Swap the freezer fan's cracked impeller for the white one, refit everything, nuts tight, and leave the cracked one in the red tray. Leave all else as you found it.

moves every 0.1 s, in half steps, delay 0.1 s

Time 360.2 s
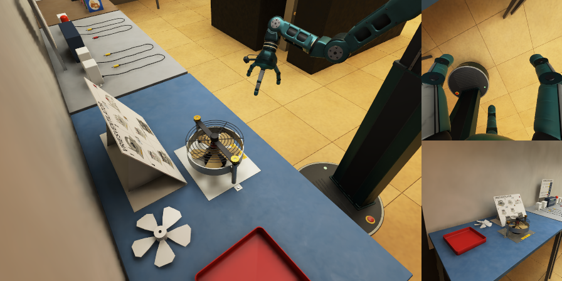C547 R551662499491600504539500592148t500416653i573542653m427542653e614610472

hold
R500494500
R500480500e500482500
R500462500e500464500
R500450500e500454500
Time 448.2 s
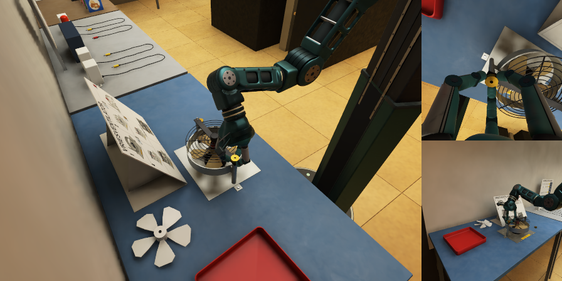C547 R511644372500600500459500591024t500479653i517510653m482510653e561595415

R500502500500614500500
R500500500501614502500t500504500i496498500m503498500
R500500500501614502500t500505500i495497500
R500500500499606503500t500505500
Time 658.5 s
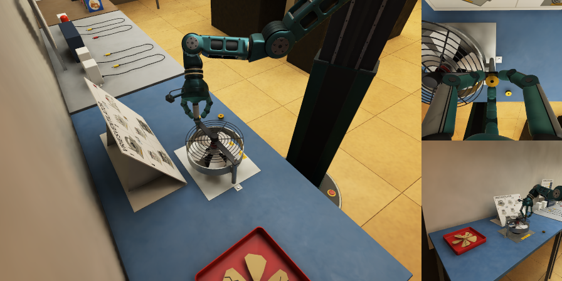C547 R481645421500600501486499599027t500477653i519511653m481511653e544584440

R501500497499478498500t500505500i495497500m505497500
R500500500500540500500t500505500i499500500m503498500
R502500499500588500500t500502498i496497497m505497497
R502502499500614500500t500506496i491495494m511494494
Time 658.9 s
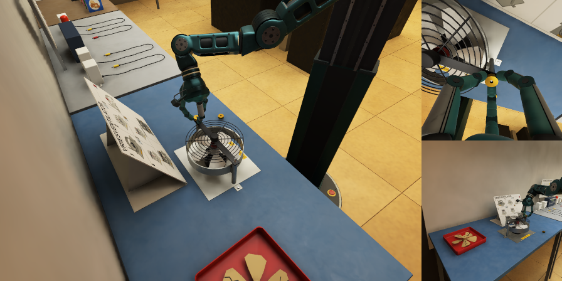C547 R480644421500600500466500594022t500481653i517510654m484510654e540578440

R502502499500620500500t500510494i485492492m515492491
R501500497501620502500t500511495
R499498498499620503500
R501498497499618503500
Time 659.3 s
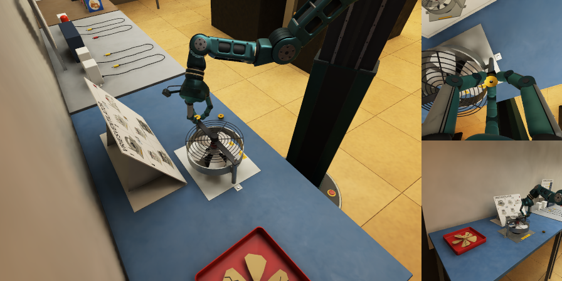C547 R481645421501600501545499589019t500481652i515509652m485508652e554592440

R499498498499610503500t500508497i490494496m510494495
R499498498501574502500t500503499i497498499m503498499
R499498498501524502500t500499500i501500500m499500500
R500498500501460502500t500499500m499501500
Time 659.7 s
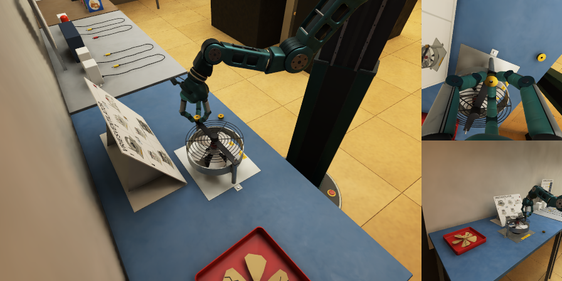C547 R481645421501600500593499538020t500480652i516509652m485509652e561597436

R500500500501412502500t500498499i501501499m499501499
R498500501500388500500t500498499i502501499m498501499
R498500501500384500500t500496500i504502500m495503500
R498498501498382501500t500495500i504503500m495503500
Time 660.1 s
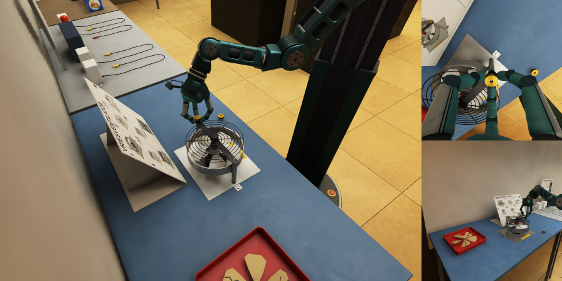C547 R481645421500600501564499577025t500478652i518510652m484509652e557594439

R498500501500382500500t500501501i498499501m502499501
R497498499500384500500t500504500i496498500
R499498498499392498500m504498500
R499498498499428498500t500505500i495497500m505497500
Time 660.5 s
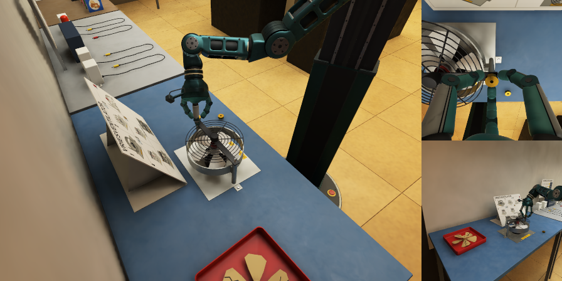C547 R480645421499600501486499599027t500477652i519511653m482510653e544583440

R500498500t500504500i499500500m501499499
R502500499500494500500t500504500
R502500499t500502499i496498498m505497498
Rt500505497i490494495m510494495
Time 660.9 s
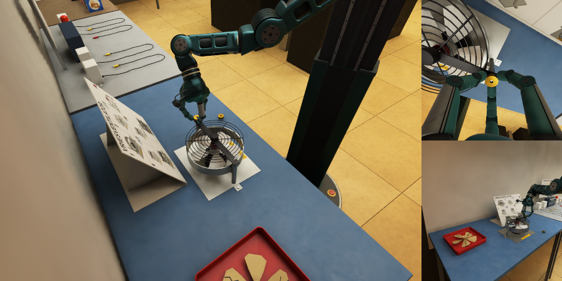C547 R480645421500600500456500590023t500481653i518510653m483510653e538576439

Rt500508496i485491492m515492493
R500500500500508500500t500509496i485491492
R500500500500546500500t500509496m514492493
R502500499500588500500t500510496m514492493
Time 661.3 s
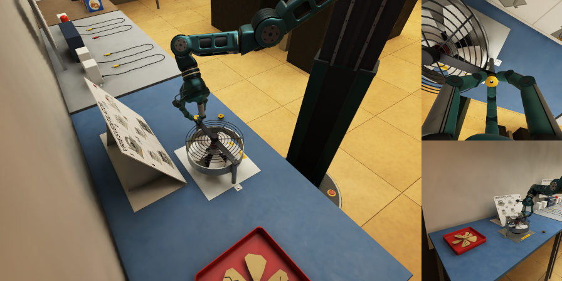C547 R480645421500600500457500590020t500481652i516509652m485509652e538576440

R502498499500612500500i486492493
R502498499498618501500
R502500499499618503500
R502500499501618502500
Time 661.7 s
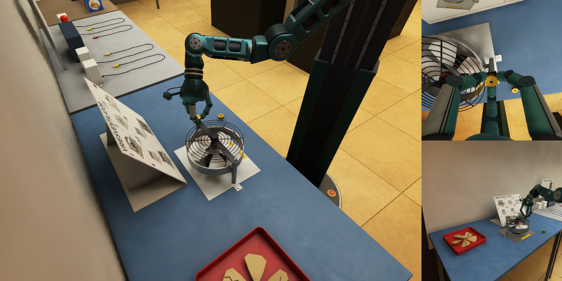C547 R480645421501600500526500597019t500481652i516509652m485509652e550589440

R502500499501618502500
R500498500501610502500t500508497i489494495m511494495
R499498498501572502500t500503499i496498499m504498499
R499498498501524502500t500499500i501500500m499500500
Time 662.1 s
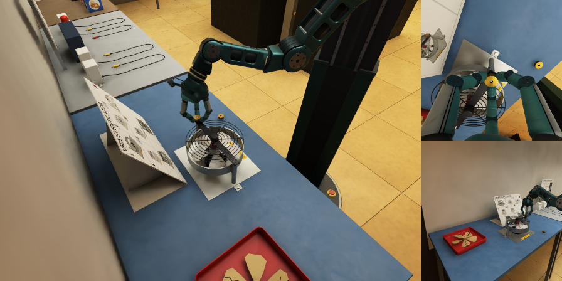C547 R481645421500600500588500547019t500481652i516509652m485509652e561597437

R500500500500462500500m499501500
R501500502502412499500t500498499i501501499m498501499
R498500501502388499500t500498499i501501499
R500500500500382500500t500495500i505503500m494503500
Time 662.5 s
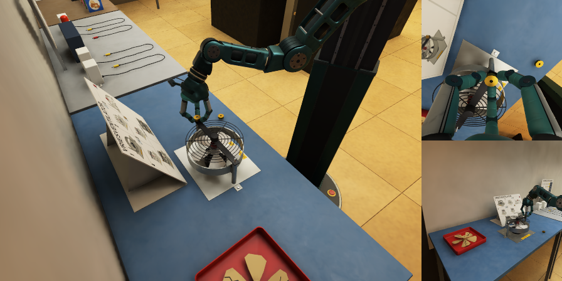C547 R481645421500600500579500561024t500478653i517510653m484509653e559596438

R498500501498382501500t500495500m495503500
R498500501498382501500t500502500i497498500m503498500
R498498501500384500500i495497500m504497500
R500498500499392498500t500504500
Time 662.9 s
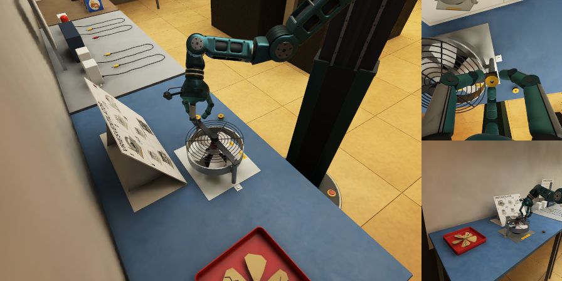C547 R481645421500600500507500600032t500475652i521512653m480512652e548587440

R499498498499428498500t500504501i495497500m505497500
R499498498500476500500t500504501i499500500m505497500
R502500499500540500500t500505500m501500499
R502500499500588500500t500502499i495497498m505497498
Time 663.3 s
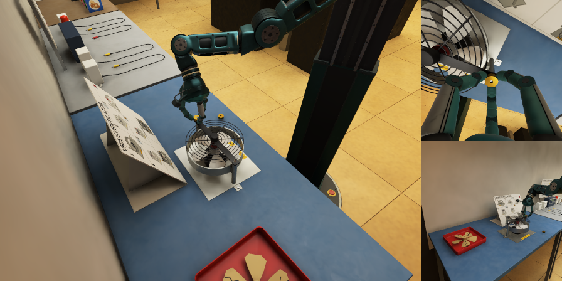C547 R480645421500600500457500590022t500480653i517510654m484509654e538576440

R502500499500614500500t500506497i489494495m510494495
R500500500500618500500t500510495i484491492m515491492
R500500500498618501500t500511494i484491491m516491491
R502500499501618502500
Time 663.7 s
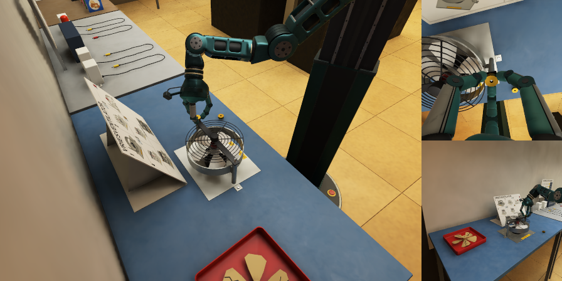C547 R480645421501600501526499597020t500481653i516509653m485509653e550589440

R501500497501618502500i486492492m515492492
R499498498501610502500t500508497i489494495m511494495
R499498498499572503500t500503499i496498498m504498498
R499498498501522502500t500499500i501500500m499500500
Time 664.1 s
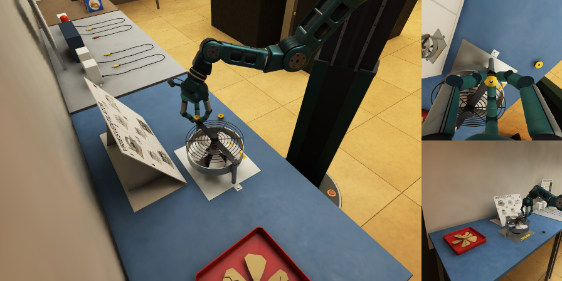C547 R481645421501600500588499547019t500481652i515509653m485509653e561597437

R500500500500460500500t500499500m499501500
R500500500502412499500t500498500i501501500m499501500
R498500501500388500500t500498500i501501500m498501500
R500500500500382500500t500494500i505503500m494503500
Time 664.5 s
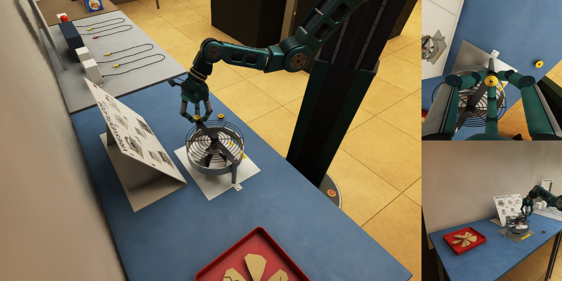C547 R481645421500600501579500561024t500479653i517510653m484509653e560596438

R498500501500382500500i505503499
R500500500499382498500t500504500i496497499m504498499
R500498500499382498500t500505500i495497500m505497500
R500498500499390498500t500506500i495497500
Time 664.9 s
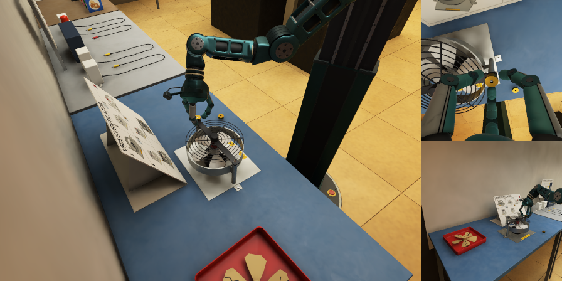C547 R481645421500600501508499600032t500474653i521512653m480512653e548587440

R499498498497428499500t500506500i495497500m505497500
R499498498499470498500i499500499m501500499
R502500499500494500500t500501500i498499499m503498499
R502500499t500504497i492496496m508495496
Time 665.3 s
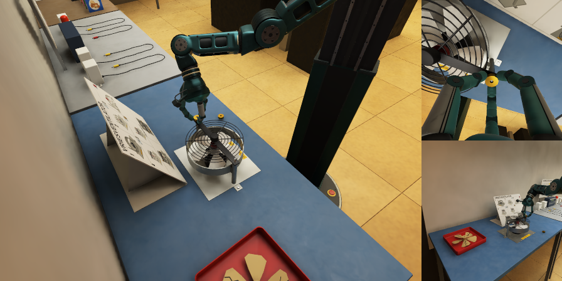C547 R480645421500600500456500590022t500481653i517510654m484510654e538576440

Rt500508495i487492493m513492493
Rt500511494i483490491m516491491
R499500498500508500500t500511495
R500498500500546500500m515492492
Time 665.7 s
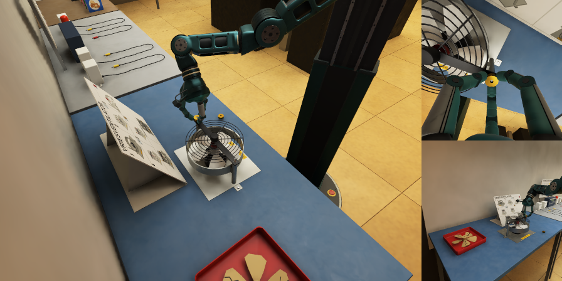C547 R480645421500600500456500590020t500482652i516509653m485509653e538576440

R502498499500588500500i485492492
R502498499500612500500
R502498499500618500500
R502498499501618502500
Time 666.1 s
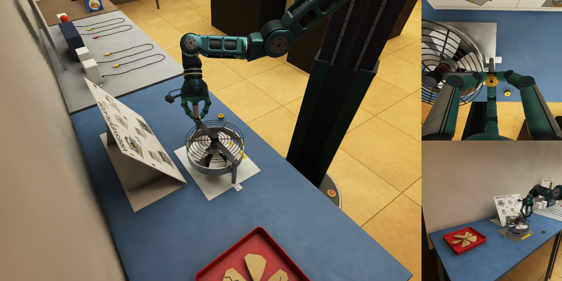C547 R480645421501600500505500600019t500481652i515509652m485509653e547586441

R502498499501618502500
R502498499501618502500
R500498500499610503500t500508497i489494495m511494495
R500498500501572502500t500503499i496498499m504498499
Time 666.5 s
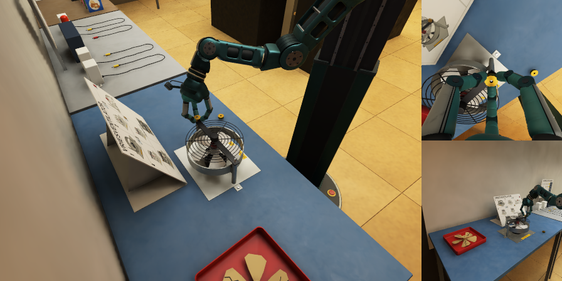C547 R481645421501600500578499563019t500481652i515509652m485509652e559596438

R500498500501522502500t500499500i501500500m499500500
R500500500502460499500t500499500
R500500500502412499500t500498499i501501499m499501499
R498500501500388500500t500498499i501501499m498501499
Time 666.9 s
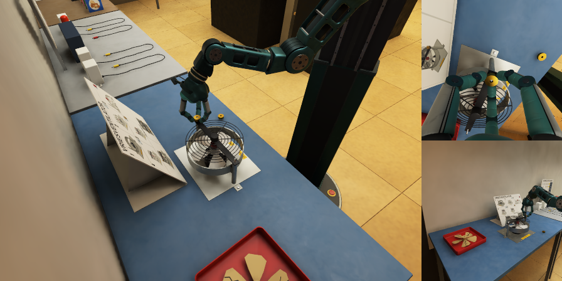C547 R481645421500600500589500546023t500479653i517510653m484509653e561597437

R500500500500382500500t500495500i505503500m494504500
R498500501500382500500t500495500i505503500
R498500501498384501500t500502500i497498500m503498500
R498498501497384499500t500505500i495497500m504497500
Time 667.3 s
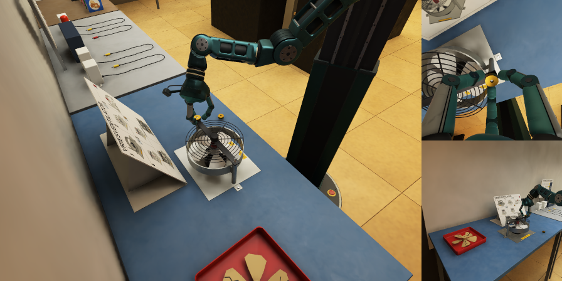C547 R481645421500600501528499596032t500475652i521512653m480512653e551590440

R500498500499390498500t500504500i495497500
R500498500500426500500t500504500i495497500m505497500
R501500497500476500500t500504501i499499500m501500500
R502500499500540500500t500504500
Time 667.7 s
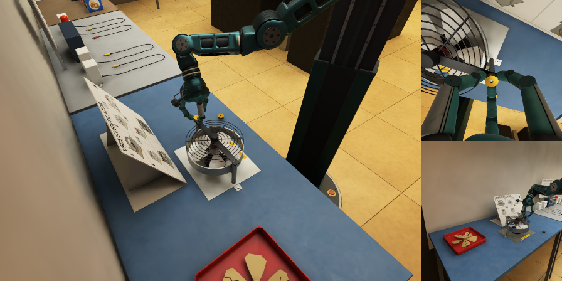C547 R480645421500600500458500591023t500479652i517510653m483510653e538577440

R502500499500590500500t500502498i495497497m505497497
R503500501500614500500t500506496i489494494m512493494
R500500500500618500500t500509495i484491492m516491492
R500498500500618500500t500510495
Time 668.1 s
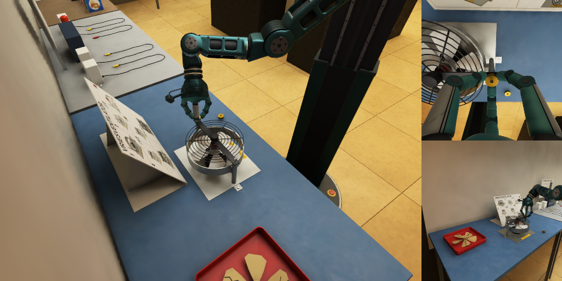C547 R480645421500600501505499600021t500480652i516509653m484509653e547586440

R500498500499618503500
R501498497499618503500i486492493
R499498498501610502500t500507497i490494495m511494495
R499498498501572502500t500503499i496498498m504498498
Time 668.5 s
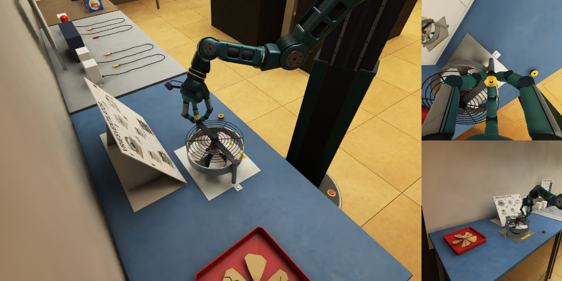C547 R481645421501600500578500563019t500481652i515509652m485509652e559596438

R500498500501522502500t500499500i501500500m499500500
R500498500500460500500t500498500m499501500
R500500500500412500500t500498500i501501500m499501500
R498500501500388500500t500498500i501501500m498501500
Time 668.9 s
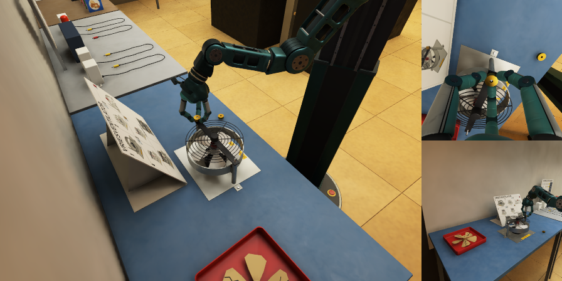C547 R481645421500600500589500546023t500479652i517510653m483510653e561597437

R500500500499382498500t500495500i505503499m495503500
R500500500499382498500t500495500i505503499
R498500501498382501500t500503501i496498500m504498500
R497500499500382500500t500504500i496498500m505497500
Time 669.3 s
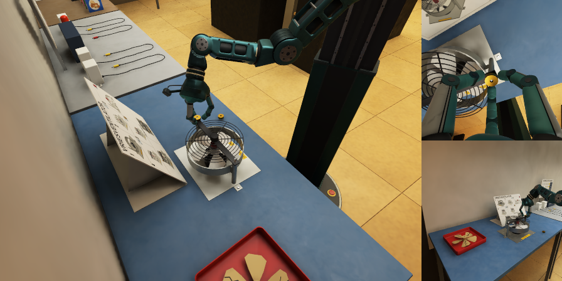C547 R481645421500600501528499596031t500475652i520512652m480512653e551590440

R500498500499390498500t500505500
R502498499499428498500t500506500i495497500m505497500
R500498500499470498500i499499500m501499499
R501500497500494500500t500505500
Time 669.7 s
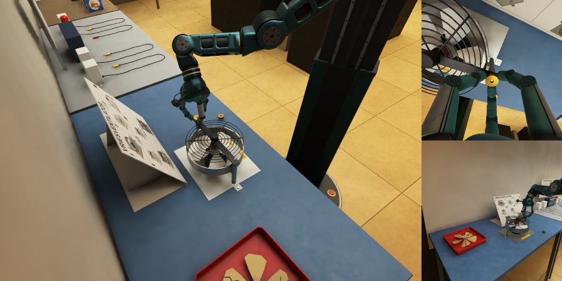C547 R480645421500600500458500591023t500480652i517510653m483510653e538577440

Rt500503498i494496497m507496496
R500500500t500507496i488493494m514492494
Rt500510495i483490491m518490491
Rt500510495i484491491m516491492
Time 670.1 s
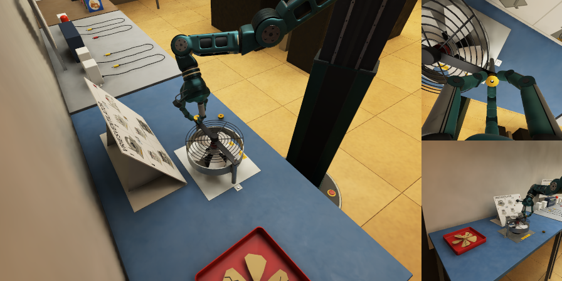C547 R480645421500600500455500589021t500482653i517510653m484509653e538576440

R501498497500508500500
R499500498500546500500i485492492
R500500500500588500500i485492492
R502498499500612500500
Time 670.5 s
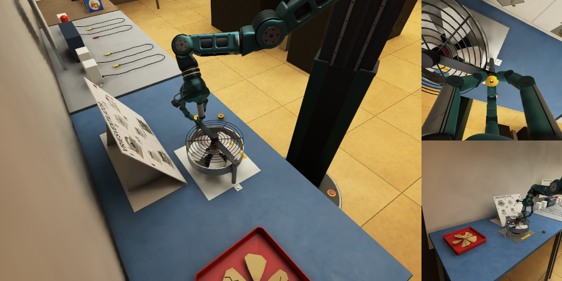C547 R480645421500600500467500594019t500482652i515509653m485509653e540578440

R502498499501618502500
R500500500501618502500
R500500500499618503500
R502498499499618503500
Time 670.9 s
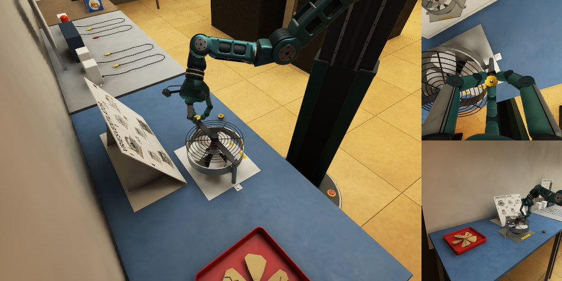C547 R480645421501600501545499589019t500481652i515509653m485509653e554592440

R500498500501610502500t500508496i489494494m512494494
R499498498500572500500t500503499i496498499m504498499
R500498500501522502500t500499500i501500500m499500500
R500498500500460500500i501500500m499501500
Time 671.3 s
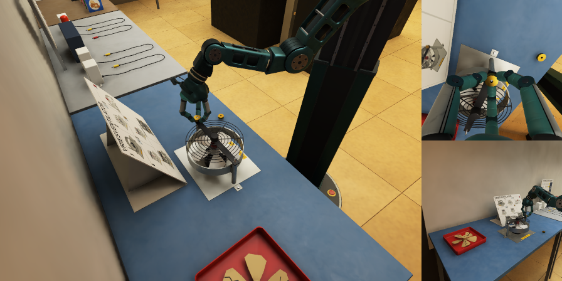C547 R480645421500600500593500538020t500481652i516509653m485509653e561597436

R501500502500412500500t500498499i501501499m499501499
R498500501500388500500t500498499i501501499m498501499
R500502500500384500500t500495500i505503500m494503500
R500500500500382500500t500494500i505503500
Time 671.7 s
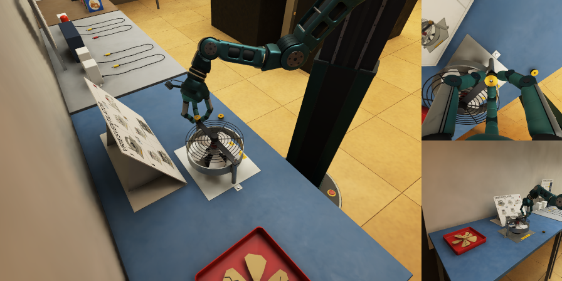C547 R481645421500600501565500576025t500478652i518510653m483510653e557594439

R500500500499382498500t500502501i497498500m503498500
R499498498499382498500
R500498500499392498500t500505500i495497500
R500498500498428501500t500506500i495497500m505497500
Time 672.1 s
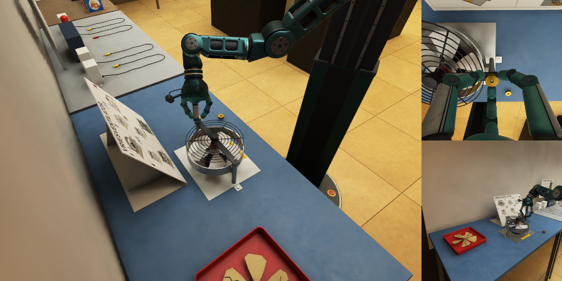C547 R481645421500600501486499599026t500477653i518511653m482510653e544583440

R499498498498478501500t500506500i500500499m501499500
R499500498500540500500i500500499
R502500499502588499500t500504498i493496497m507496496
R503500501500612500500t500507496i488493495m514492493
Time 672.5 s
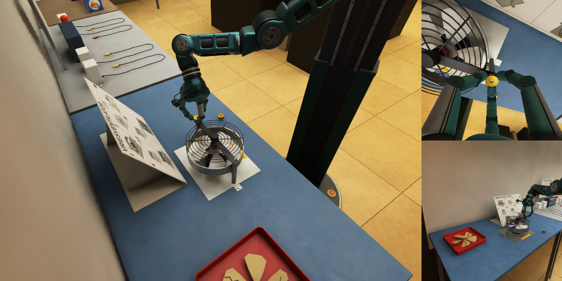C547 R480645421500600500467500594022t500481654i517510653m483510654e540579440

R500500500498618501500t500510494i483491492m518490490
R500500500498618501500i484491492m516491492
R500500500501618502500i485492492
R500500500501618502500m515492492
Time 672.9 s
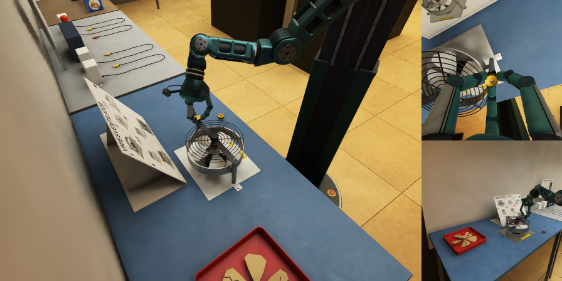C547 R481645421501600500545500589019t500481652i516509653m485509653e554592440

R500498500501610502500t500508496i489494495m511494494
R500498500499572503500t500503499i496498499m504498498
R500498500500522500500t500499500i501500500m499500500
R500500500500460500500i501501500
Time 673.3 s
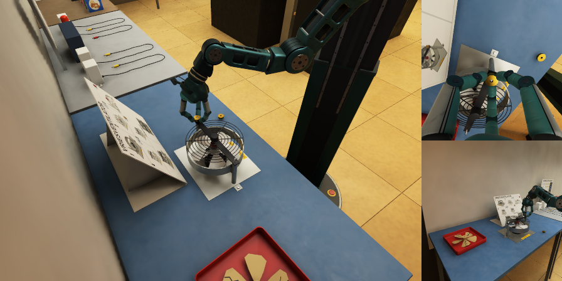C547 R481645421500600500593500537020t500481652i516509653m484509653e562597436

R500500500500412500500t500498500m499501500
R500500500500388500500t500498500i502501500m498501500
R500500500500382500500t500495499i505503499m494503499
R498500501500382500500t500494499
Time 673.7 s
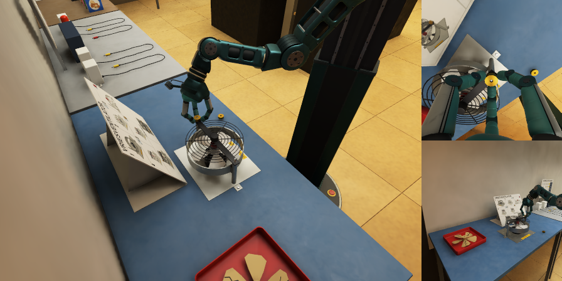C547 R481645421500600501564500576025t500478653i518510653m483510653e557594439

R498500501499382498500t500504500i496498500m504498500
R499498498499382498500t500504500i496498500m504498500
R500498500499390498500
R500498500498428501500t500505500i495497500m505497500
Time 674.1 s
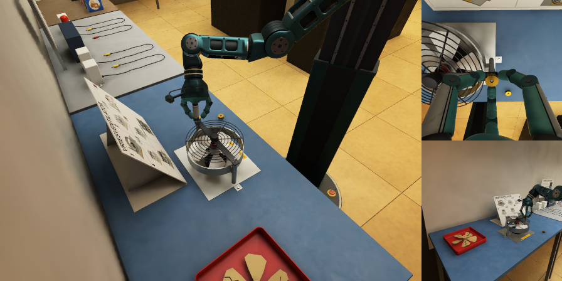C547 R480645421500600501486499599025t500478653i518510653m482510653e544583440

R500498500500470500500m501500500
Rt500505500i500500499
Rt500503498i495497497m506497497
R502502499t500507496i489494494m512493494
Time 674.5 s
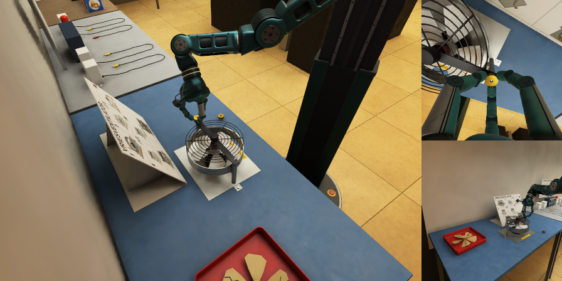C547 R480644421500600500455500589022t500481653i517510654m483510653e538576439

Ri488493494
R500500500500508500500
R500500500500546500500
R502500499500588500500t500507497
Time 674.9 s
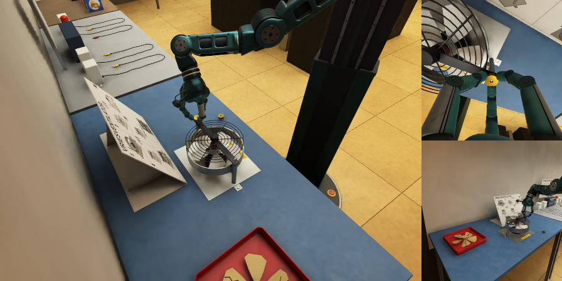C547 R480645421500600500457500590020t500481652i516509652m485509653e538576439

R502498499498612501500t500508496i489494495m512494494
R502500499498618501500t500509496i488493494m513493493
R502500499498618501500t500510496i486492493m514492493
R502498499501618502500
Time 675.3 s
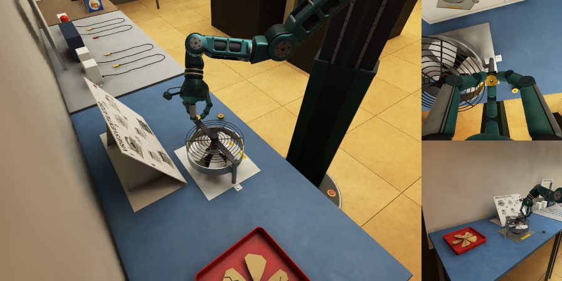C547 R480645421501600500526500597020t500481652i516509652m485509652e551589440

R500500500501618502500t500510495
R499498498501612502500t500508496i490494495m510494495
R499498498501572502500t500503499i497498499m503498499
R499498498501522502500t500499500i501500500m499500500
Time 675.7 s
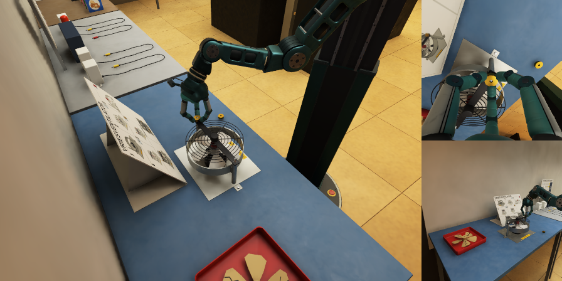C547 R481645421501600500588499547019t500481652i515509652m485509652e561596437

R500500500501460502500t500498500i501501500
R501500502500412500500t500498500i501501499m499501499
R498500501500388500500t500498500i501501500m498501500
R497500499500382500500t500496500i505503500m494503500
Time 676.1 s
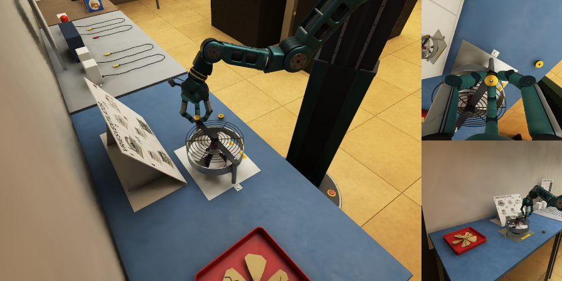C547 R481645421500600500579500562024t500478653i518510653m484509653e560596438

R498500501500384500500t500495500
R498498501500384500500t500503500i497498500m503498500
R498498501500382500500m504497500
R500498500498390501500
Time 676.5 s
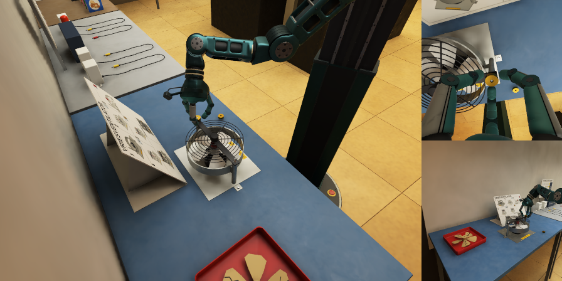C547 R481645421500600501507499600032t500475653i521512653m480512653e548587440

R499498498497428499500t500505500i495497500m505497500
R499498498499478498500t500505500i499499500m501500500
R500500500502540499500t500501500i498499499m502499499
R502500499500588500500t500504498i493496496m507496496
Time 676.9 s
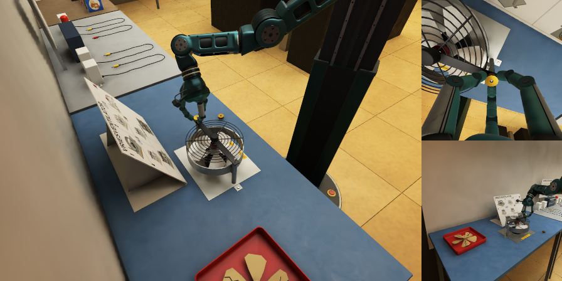C547 R480645421500600500457500590022t500481653i517510654m484510654e538576440

R502500499500612500500t500508495i488493493m513492493
R502500499500618500500t500511494i485491492m516491491
R502500499501620502500
R502498499499620503500m514492492
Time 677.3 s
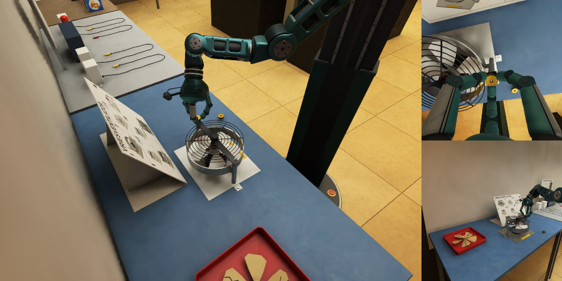C547 R480645421501600501525499597020t500481652i516509652m485509652e550589440

R501498497499618503500
R499498498501612502500t500508497i490494495m510494495
R499498498501572502500t500503499i497498499m504498499
R499498498501524502500t500499500i501500500m499500500
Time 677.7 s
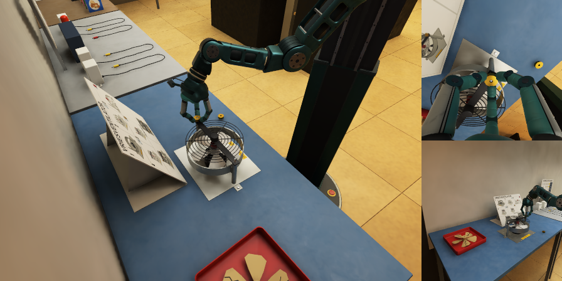C547 R481645421501600500588499547019t500481652i515509652m485509652e560596437

R500498500501462502500t500499500
R500498500501412502500t500498499i501501499m499501499
R498500501500388500500t500498499i501501499m498501499
R498500501500384500500t500496499i505503499m494503500
